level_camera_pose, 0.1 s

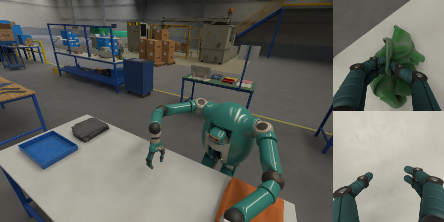R -30 745 748, 6 98 -19, -71 -9 -69, 70, tips 0 -44 146, 12 43 147, -12 43 147. L 158 823 303, -58 77 -27, -26 14 96, 1, tips 0 8 142, 12 -10 144, -12 -10 145. Base. Camera 909, 2 45 89, 100 -5 0
R492686437506598481429491431070t500500500i500500500m500500500 L539706326442577473474514596001t500500500i500500500m500500500 B500500500

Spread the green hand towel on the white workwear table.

R493686437506598481429491431070 L539706326442577473474514596000t500476486i500520491m500520490
